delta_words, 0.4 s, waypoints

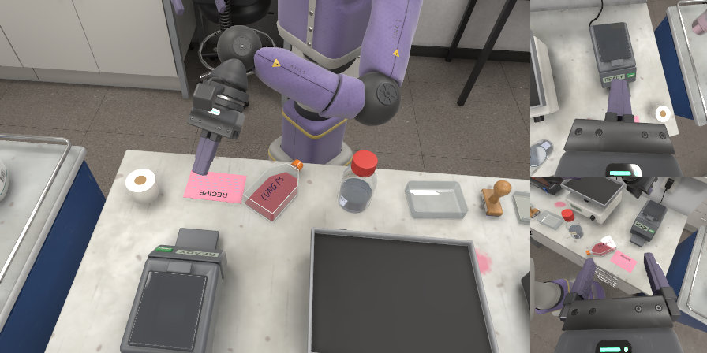R -116 396 693, 32 45 -83, -87 -20 -44, 68. L -94 474 386, -32 66 -67, -92 -4 40, 0. Camera 733, 0 79 61, 100 0 0

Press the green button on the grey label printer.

R left 1 tipaway 0 L left 67 down 55 away 6 tipaway 4 ccw 6 tipright 3
